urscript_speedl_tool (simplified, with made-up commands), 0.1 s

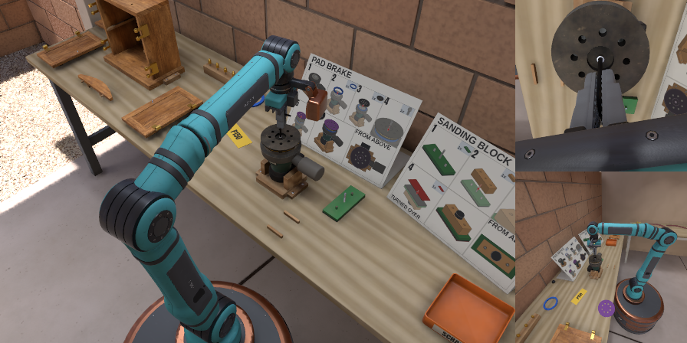R 25 835 1017, 0 100 0, 46 0 89, 5. Base. Camera 1084, -4 71 70, 100 5 0

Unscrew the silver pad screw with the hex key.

speedl(in_tool([-0.002, 0.006, 0.000, 0.00, 0.01, -2.03]), a=5)
rq_move(254)
set_base([0.000, 0.000, 0.00])
